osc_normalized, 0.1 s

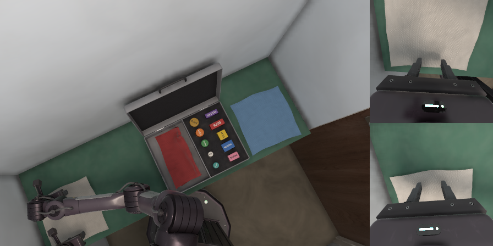R 599 -150 846, 10 -14 -99, -81 -59 0, 50. L 485 3 846, 10 -14 -98, -81 -58 0, 50. Base. Camera 84 -329 2110, 3 -18 -98, -99 -17 0

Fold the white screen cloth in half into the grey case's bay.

[0.005, -0.003, -0.028, 0.000, 0.000, 0.000, 0.08, 0.009, 0.003, -0.022, 0.000, 0.000, 0.000, 0.10, 0.000, 0.000, 0.000]
